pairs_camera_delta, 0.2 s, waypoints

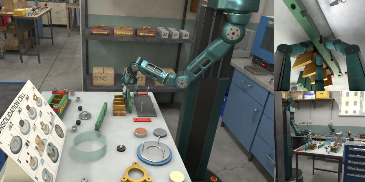R -54 32 1461, -6 91 42, 58 38 -72, 34, tips 0 -26 152, 22 13 153, -22 13 153. Base. Camera 1538, 7 -90 -42

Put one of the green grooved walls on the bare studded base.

position x=+0 y=+2 z=-4 rotation rx=+0.0 ry=-0.1 rz=+0.1 grip=-4 thumb thumb_x=+0 thumb_y=+2 thumb_z=+0 index index_x=-2 index_y=-1 index_z=-1 middle middle_x=+2 middle_y=-1 middle_z=-1 | base forward=+0 left=+0 turn_left=+0.0
